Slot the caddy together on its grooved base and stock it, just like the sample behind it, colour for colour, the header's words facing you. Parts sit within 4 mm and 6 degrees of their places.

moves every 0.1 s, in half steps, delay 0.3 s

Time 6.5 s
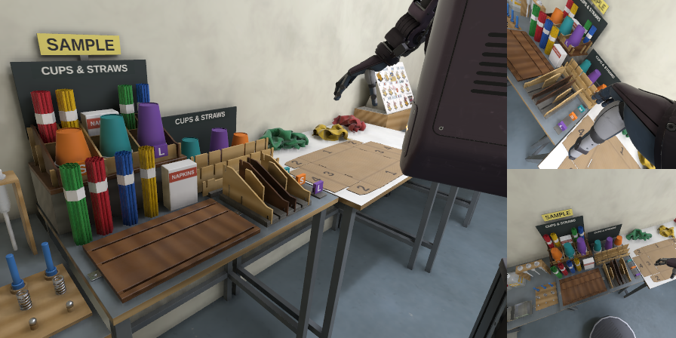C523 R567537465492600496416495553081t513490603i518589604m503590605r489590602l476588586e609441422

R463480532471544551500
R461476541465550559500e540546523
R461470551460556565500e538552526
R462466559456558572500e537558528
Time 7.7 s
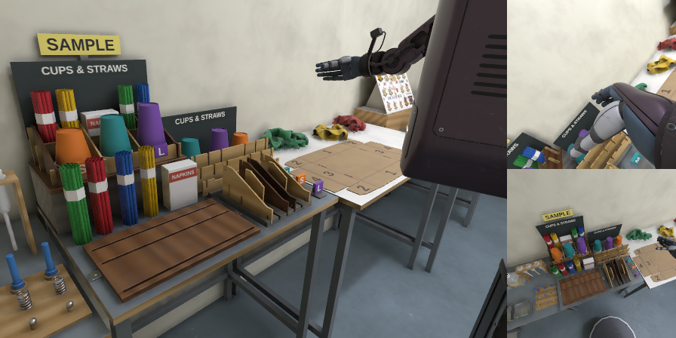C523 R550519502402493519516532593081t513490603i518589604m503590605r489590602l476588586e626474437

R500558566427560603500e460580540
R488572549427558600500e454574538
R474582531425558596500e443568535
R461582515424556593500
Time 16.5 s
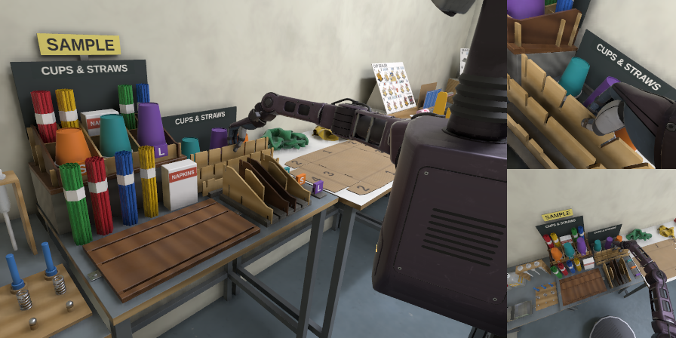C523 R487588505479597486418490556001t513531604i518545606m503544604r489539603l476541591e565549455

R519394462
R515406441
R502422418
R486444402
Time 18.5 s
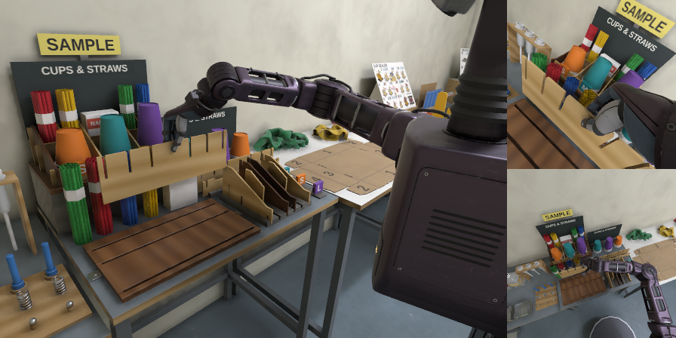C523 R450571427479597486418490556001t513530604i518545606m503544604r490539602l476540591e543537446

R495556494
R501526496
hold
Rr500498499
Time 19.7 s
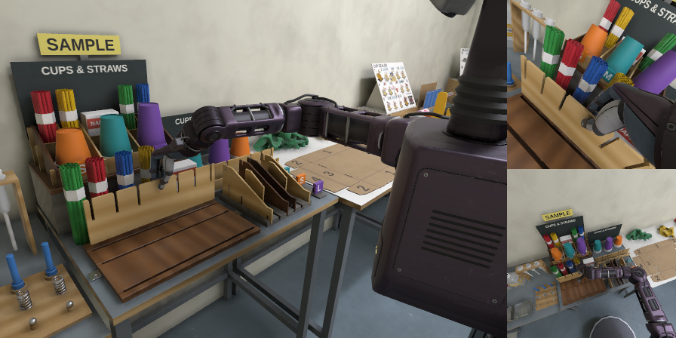C523 R447587425479597486418490556001t513530604i518545606m503544604r490539602l476540591e539546444

R506514492
R506524492498500499500
R504528495
R501520498
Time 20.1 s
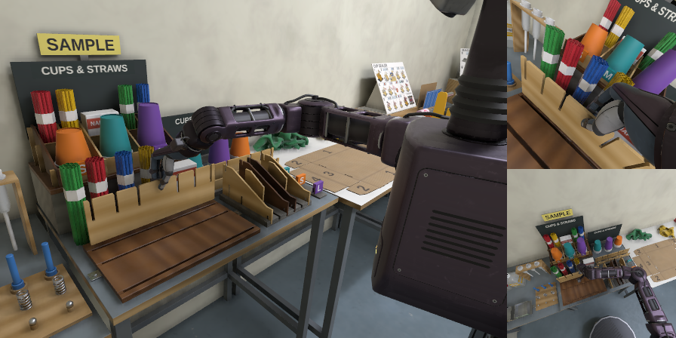C523 R447588424479597485418491556001t513530604i518545606m503544604r490539602l476540591e539547444

hold
hold
hold
R500480497
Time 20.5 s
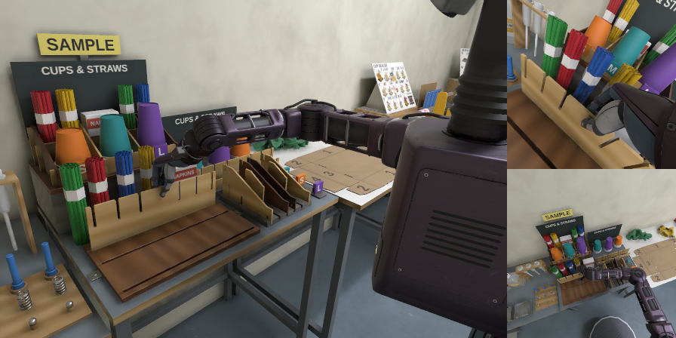C523 R448592424479597485418491556001t513530604i518545606m503544604r490539602l476540591e539549444

R500460497
R501464496
R502482497
hold
hold
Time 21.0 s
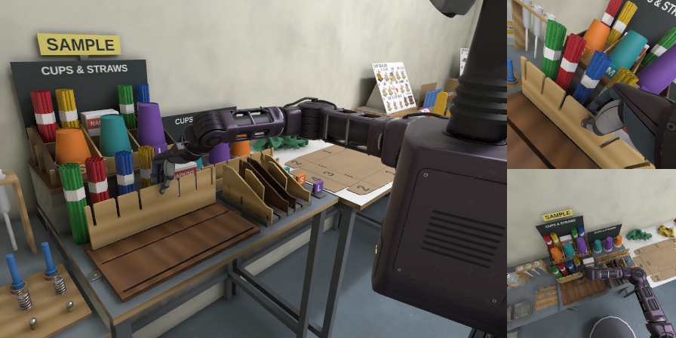C523 R447587424479597485418491556001t513530604i518545606m503544604r490539602l476540591e539547444

hold
R501508498
R501518498497502500500
R501526498
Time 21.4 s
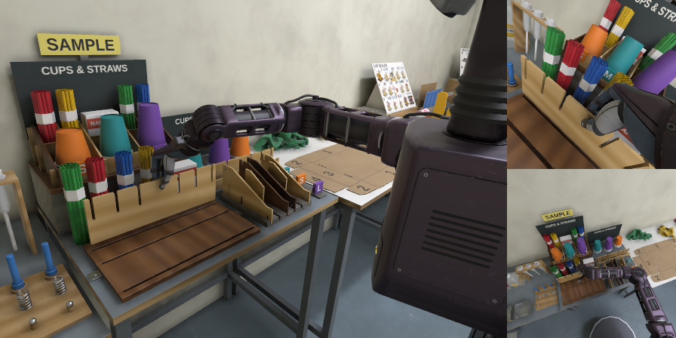C523 R447586424479597485418491556001t513530604i518545606m503544604r490539602l476540591e539547444

R501526498
R501518498
hold
hold
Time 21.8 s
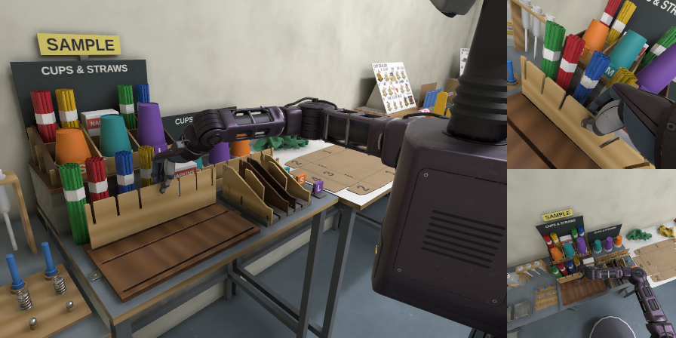C523 R447590424479596484418492557001t513530604i518545606m503544604r490539602l476540591e539549444

R501480498e497480500
R501462498
R500464497
R501482496
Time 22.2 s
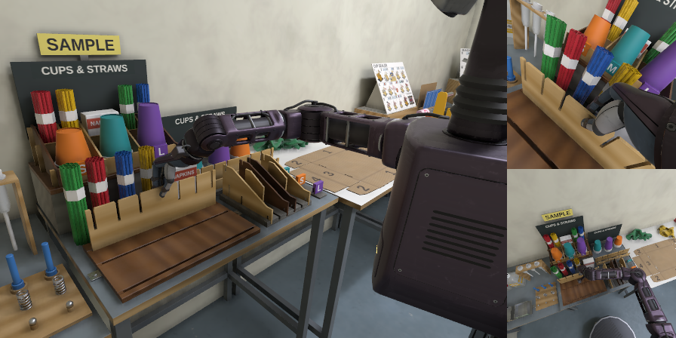C523 R447592424479596484418492557001t514530604i518545606m503544604r490539602l476540591e539549444

hold
hold
R501498498
R501502498
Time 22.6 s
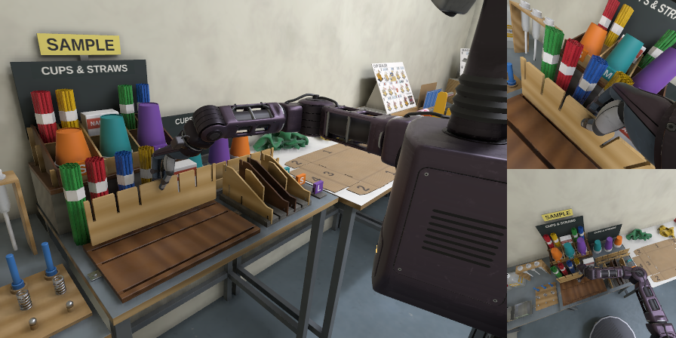C523 R447586424479596484418492557001t514530604i518545606m503544604r490539602l476540591e539546444

R501512498499498502500
R501522498
R501528498
R502524497
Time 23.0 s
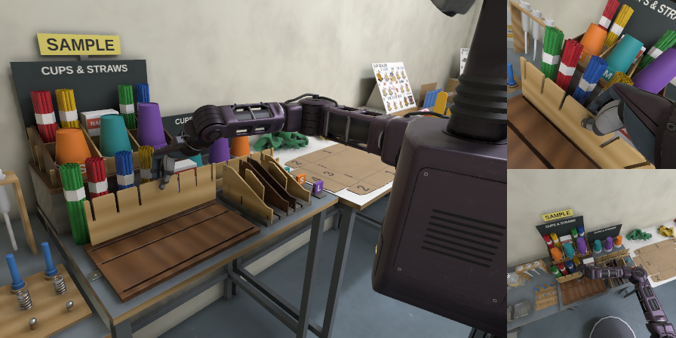C523 R447587424479596484418492557001t514530604i518545606m503544604r490539602l476540591e539547444

hold
R502502497
hold
hold
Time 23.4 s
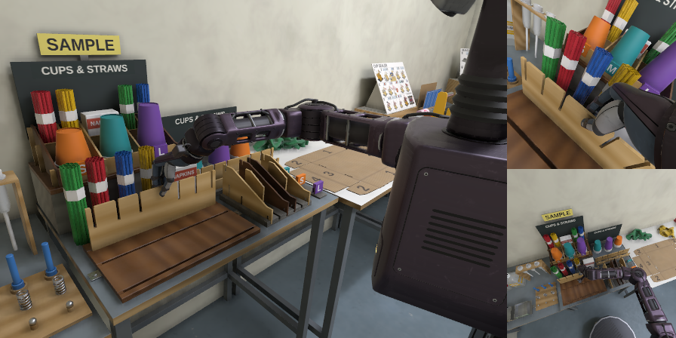C523 R447592424479596483418492556001t514530604i518545606m503544604r490539602l476540591e539549444

hold
hold
R500500497
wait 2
Rt499507498i499494498
Rt500502499i500498499r500499500
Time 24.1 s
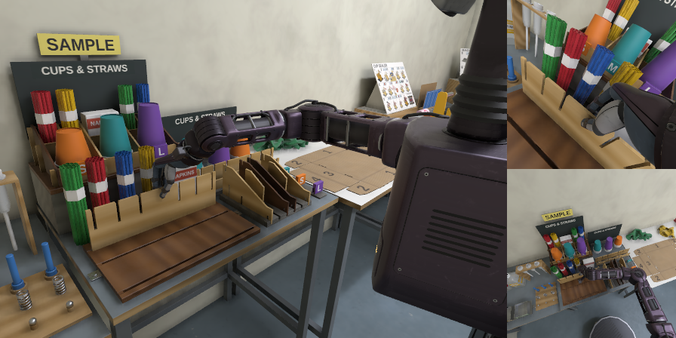C523 R447592424479596483418492556002t513530604i518545606m503544604r490539602l476540591e539550444

R501498498t500499500i500501500m500501500r500501500l500501500
R501492498t500497500i500503500m500504500r500504500l500503500
R501476498t500495500i500505500m500506500r499505500l499505500
R503456500t500489500i500513499m500511500r500516500l499517501
R515448506t499493500m500511501
R530446517m500508501r501509499
R550452540i499502500m500504501r500506500l501506499
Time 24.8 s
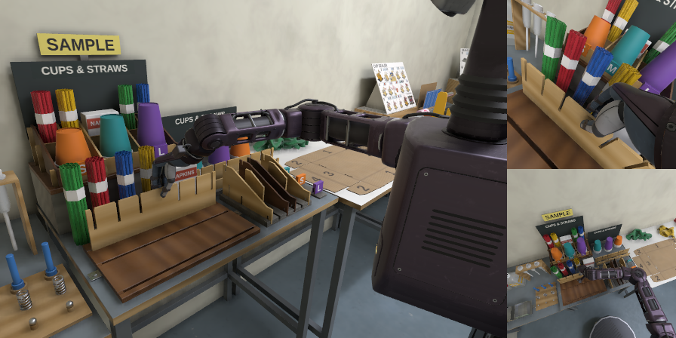C523 R448589424479596483418492556011t513526604i518549606m503548604r489544603l476545591e540548445

R564460561r500504500l501503499e574478538
R565476580m500501500
R557490591503498500500
R549504597
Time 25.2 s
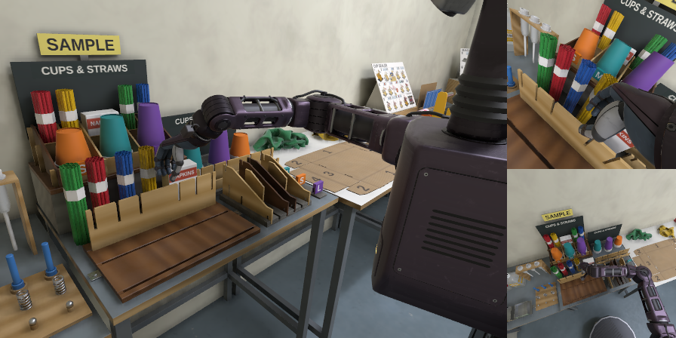C523 R455579430479596483418492556026t513520604i518559605m503558605r489557602l476560592e550543450

R545512597
R546518598
R548520596503500500500e552502511
R549522595
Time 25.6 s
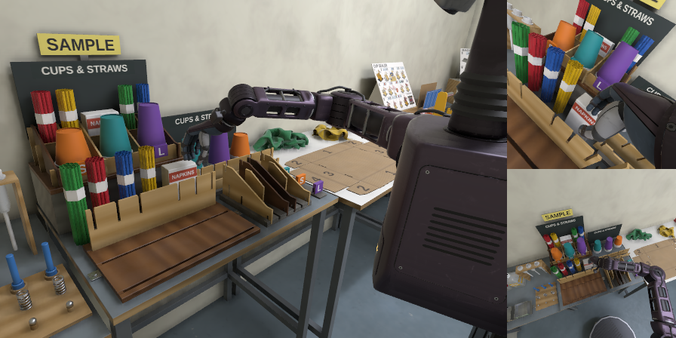C523 R466578449479596484417491555026t512520604i517559605m503559605r489559602l476561591e564543455

R549524595
R549526595
R547526593502500501500
R548524592
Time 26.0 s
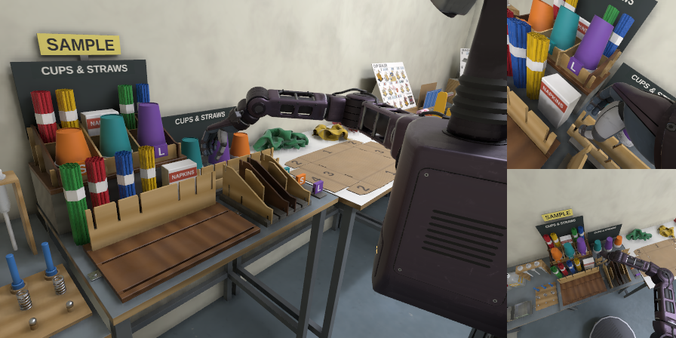C523 R477583472479596484417491555026t512520604i517559605m503559605r489559602l476561591e573545456

R548524592
R542522580
R532518560
R519510532
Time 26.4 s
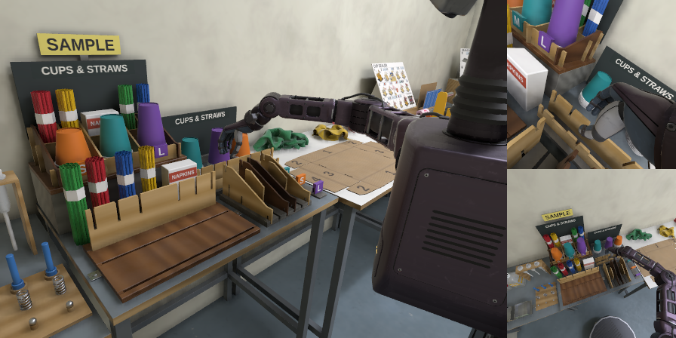C523 R487589491478596485417490555026t512520604i517559605m503559605r489559602l476561591e577548456

R507502510
hold
hold
hold
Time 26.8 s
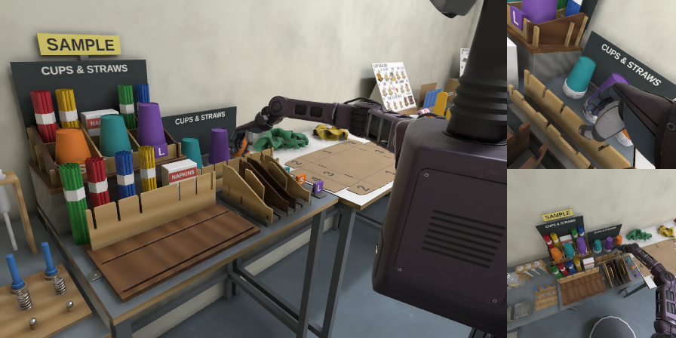C523 R492591500478596485417490555026t512520604i517559605m503559605r489559602l476561591e576549456

R500514497t500505500i500496500m500495500r500495500l500494500
R500530497501500498500
R501538498t500505500i500496500m500495500r500495500l501495500e493508500
R501534498t500504500i500496500m500495500r500494500l501495500
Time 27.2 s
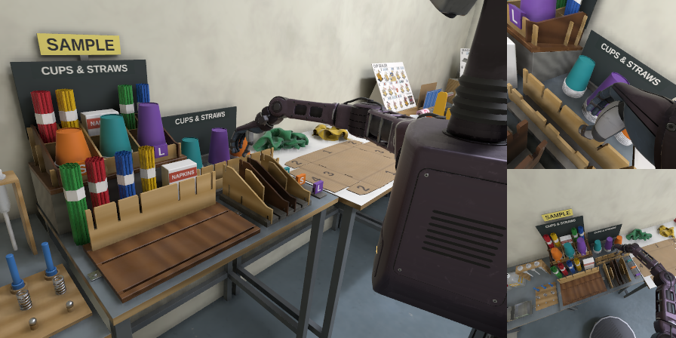C523 R492591500478596485417490555026t512520604i517558605m503559605r489559602l476560591e576550456

R500518497t500504500i500496500m500495500r500495500l500495500
R500506497t500504500i500495500m500495500r500494500l500496500
Rt500504500i500495500m500495500r500494500l500496500
Rt500504500i500495500m500495500r500494500l500496500
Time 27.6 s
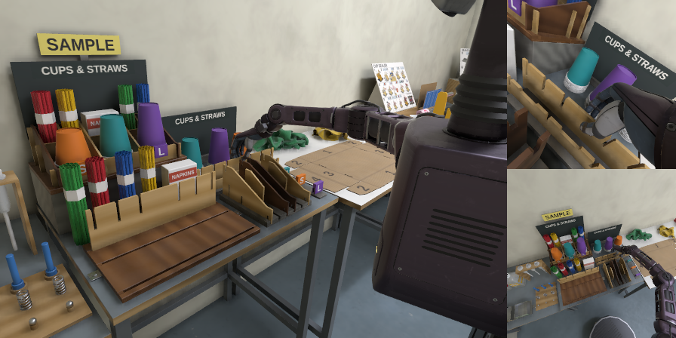C523 R492599500479597485417490555012t513527604i517552605m503551605r489551602l477552591e575552456

Rt500505500i500495500m500495500r500495500l500495500
Rt500502500m500496500l500496500
Rt500504498i500498499m500500499r500497500l500496500
Rt501509497i500496498m500500499
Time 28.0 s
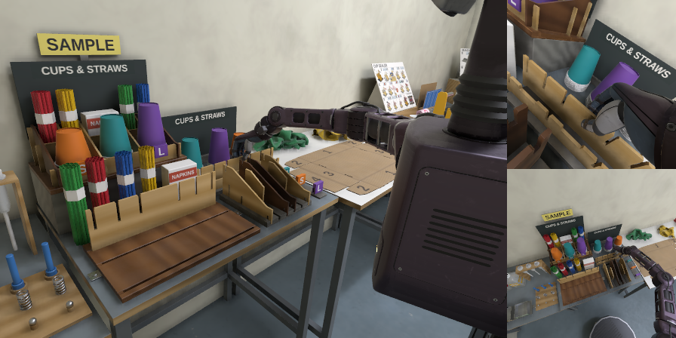C523 R492599500479597485417490555003t513531605i517547606m503545606r489544603l477546592e575552456

Rt501511496m500499499
Ri500494498m500497499r500499499l500499500
Rr501497499
hold
